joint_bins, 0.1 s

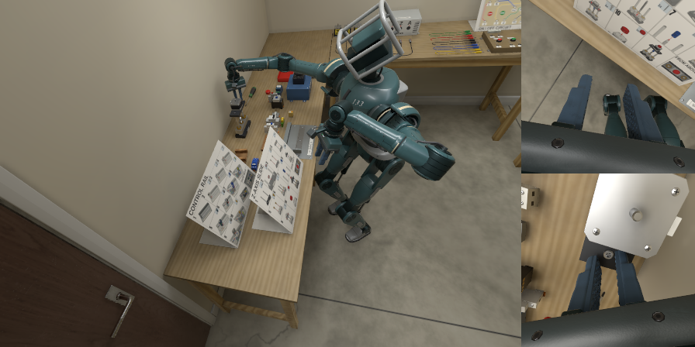R joints 90 63 -75 57 -96 102 -93, 503 -539 1020, 2 3 -100, 100 -4 2, 17. L joints 137 59 -102 121 -69 90 51, 381 217 1160, 30 -6 -95, -19 -98 0, 35. Torso joints 385. Base. Camera 717 807 1912, -11 -64 -76, -92 35 -16

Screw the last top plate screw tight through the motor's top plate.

128 128 128 128 128 128 125 39 128 128 128 128 128 128 128 81 128 128 128 128
